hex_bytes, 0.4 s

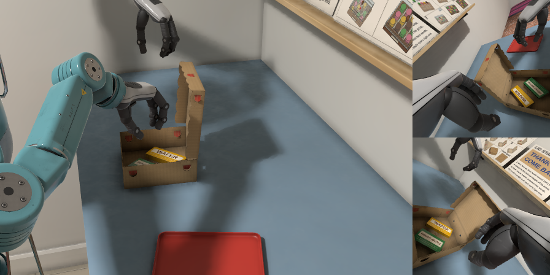R -123 499 942, 16 97 20, 68 -26 69, 26, tips 15 27 124, 21 67 125, 4 67 125. L -127 434 1227, -6 99 -9, -87 -1 50, 39, tips 23 -19 125, 21 -73 126, 4 -72 125. Base. Camera 1475, 0 48 87, 100 0 0

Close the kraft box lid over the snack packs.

8E557EA90A2B445329BAC80080080080080080080080080080080080080080080098E800800800800800800800800800800800800
